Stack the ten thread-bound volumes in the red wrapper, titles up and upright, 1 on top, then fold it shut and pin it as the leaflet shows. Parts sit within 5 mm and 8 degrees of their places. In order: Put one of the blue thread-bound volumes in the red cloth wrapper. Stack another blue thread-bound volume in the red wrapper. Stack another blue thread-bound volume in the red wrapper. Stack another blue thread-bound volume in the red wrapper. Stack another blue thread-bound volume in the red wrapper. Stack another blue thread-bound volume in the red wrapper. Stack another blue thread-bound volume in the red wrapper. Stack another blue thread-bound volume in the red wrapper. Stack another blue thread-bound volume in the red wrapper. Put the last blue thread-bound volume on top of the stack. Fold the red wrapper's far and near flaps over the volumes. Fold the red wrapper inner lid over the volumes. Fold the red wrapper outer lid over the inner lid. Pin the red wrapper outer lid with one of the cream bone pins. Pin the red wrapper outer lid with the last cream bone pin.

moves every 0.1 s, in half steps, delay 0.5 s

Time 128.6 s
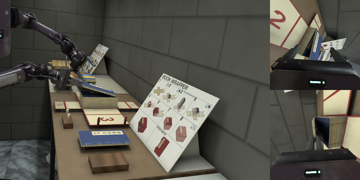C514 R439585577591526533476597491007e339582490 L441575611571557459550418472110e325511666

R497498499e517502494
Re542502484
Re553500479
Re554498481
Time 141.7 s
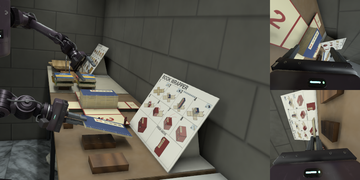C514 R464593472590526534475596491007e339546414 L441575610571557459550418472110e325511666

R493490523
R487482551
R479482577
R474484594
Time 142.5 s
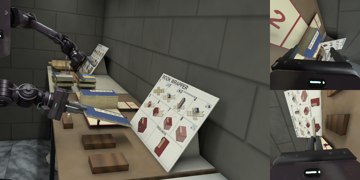C514 R462585480591526533475596491007e340545413 L441575610571557459550418472110e325511666

R473486604
R472486602
R472488602501500497500
R472488602
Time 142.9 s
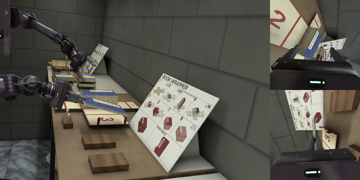C514 R456582503591526533475596491007e340558423 L441575611571557459550418472110e325511666

R474486601
R474486601
R472488602
R474488601500500500500
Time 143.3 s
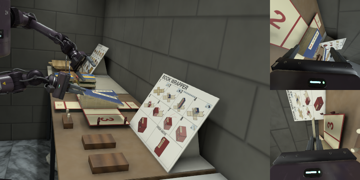C514 R451580527591526533475597491007e342572440 L441575611571557459550418472110e325511666

R474494599
R476502590
R480510569
R485514545
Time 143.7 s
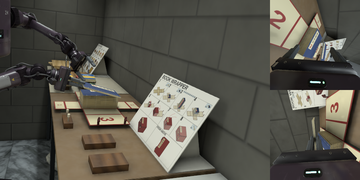C514 R446577551591526533476597491007e344581462 L441575611571557459550418472110e325511666

R491510520
R495502503
hold
R499498498
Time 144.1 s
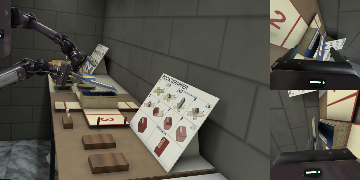C514 R441577572591526533476597491007e346583483 L441575611571557459550418472110e325511666

hold
hold
hold
R499510498
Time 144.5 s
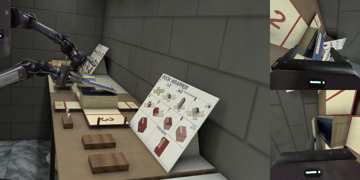C514 R440579577591526533476597491007e346582488 L441575611571557459550418472110e325511666

R499522498500502500525
R499516498
hold
hold
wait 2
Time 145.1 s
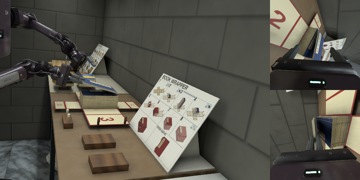C514 R440581577591526533476597491007e346582488 L441575611571557459550418472110e325511666

R499502498498500501500
R499514498496500512500
R499524498493500526500
R496526498489500531500e519494523
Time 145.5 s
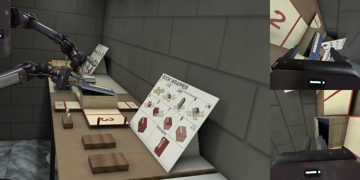C514 R440583577591526532475596491032e345582488 L441575611571557459550418472110e325511666

R492524495490500530500e531494516
R486518492494500518500e515498505
R480514491e498502497
R479508492
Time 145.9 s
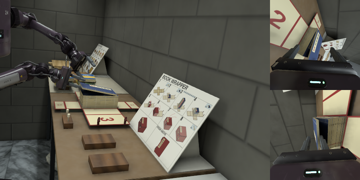C514 R440584577590531532471595489032e345582489 L441575611571557459550418472110e325511666

R486500492500500500500
R503498498
R518498506
R520498506
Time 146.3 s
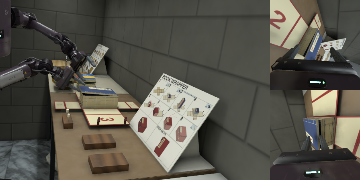C514 R439590576582549529453587483032e349581492 L441575611571557459550418472110e325511666

R511498503
R504498500
hold
hold
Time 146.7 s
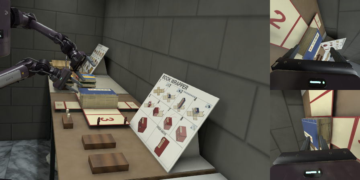C514 R436591575582550529453587483032e348582491 L441575611571557459549418472110e325511666

hold
R483498492502494499505 L524506504498498497496
R467500481502488496509 L550514509499496494488
R457506473503484493500 L574520513497494492500
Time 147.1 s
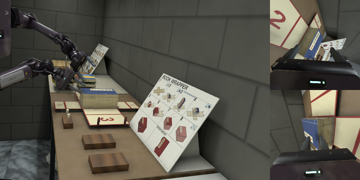C514 R440591577582550529453587483032e349581492 L441575611571557459550418472110e325511666

R450510470505482492513 L591524517495492489480
R444514467505480492500 L599528519494492487500
R440516464505478492506 L600528520494490487492
R437518464505478492500 L600526520495490489500
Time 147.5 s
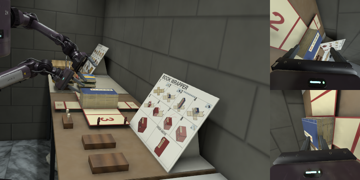C514 R437591576581549532454587482032e349582490 L445576612572556459549417473110e327511666

R436520465505478492504 L600526520495490489493
R438522465506478494500 L598528521494490487500
R441522466506480494500 L595530521496490486495
R451522471506484494500 L581536516496492490500
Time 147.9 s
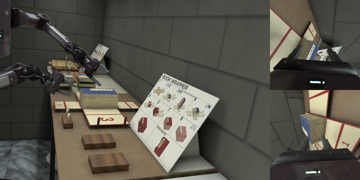C514 R426594569578544545462590478050e342583473 L466583616579548461543412479083e347510665

R464524480504488495500 L563542510499494494500
R475526487502492496500 L545548505500496496500
R484528489501494497503 L533550500498496497500
R490526492 L522548498
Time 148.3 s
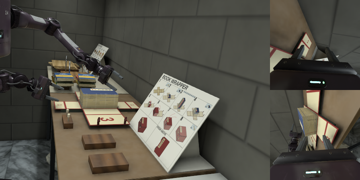C514 R413598561571538559470592476054e336578451 L489589620585539465536408485070e367516658

R495522496 L514540496
R496514498 L508522497
R499504498 L502506499
R499500498
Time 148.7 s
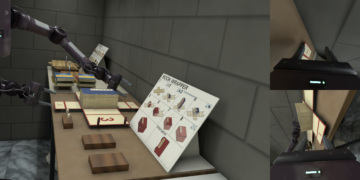C514 R405604557567534565475594476054e335572441 L502600622588535467533406488070e380527647

hold
hold
hold
hold
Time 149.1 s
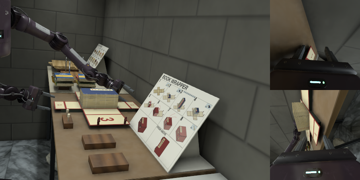C514 R405608557567534566476594476057e335572440 L506607622588534468532406489070e384536639

hold
hold
L498496497
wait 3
R513500513500498500500 L511496484
R526500526 L525498472502500499500
R529498527 L527500471
R524494523 L518494479
R513468513 L507474489
